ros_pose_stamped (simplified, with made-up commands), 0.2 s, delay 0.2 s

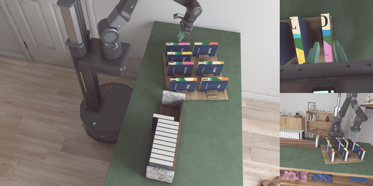R 486 172 175, -26 -6 -96, -25 97 0, 33. Base. Camera 531 -1148 1281, -14 59 -80, 97 23 0
pose: {position: {x: 0.4864, y: 0.1716, z: 0.1755}, orientation: {x: 0.123, y: -0.983, z: 0.016, w: 0.136}}
gripper: {position: 0.0328}
base: {forward: 0.0000, left: 0.0000, turn_left: 0.000}

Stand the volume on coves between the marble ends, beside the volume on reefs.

pose: {position: {x: 0.4868, y: 0.1722, z: 0.1276}, orientation: {x: 0.122, y: -0.982, z: 0.017, w: 0.140}}
base: {forward: 0.0001, left: -0.0001, turn_left: 0.000}
